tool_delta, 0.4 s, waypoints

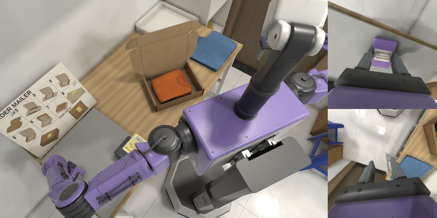R 483 819 709, 0 100 0, -100 0 5, 45. L -449 1073 186, 0 100 0, -89 0 45, 53. Base. Camera 1867, -1 89 46, 100 1 0

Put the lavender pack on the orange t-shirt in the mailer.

R500500500 L500499412500500500492 B500500500
